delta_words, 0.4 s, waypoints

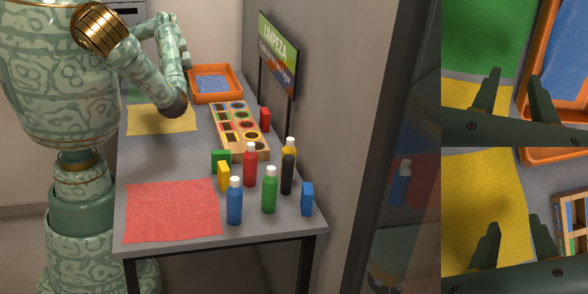R -144 642 1478, 16 96 21, 96 -20 18, 36. L -172 646 1645, 14 96 25, 97 -18 17, 35. Base. Camera 763, 0 52 85, 100 0 0

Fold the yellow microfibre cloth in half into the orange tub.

R near 1 tipaway 0 L up 1 tipaway 0 B460460502
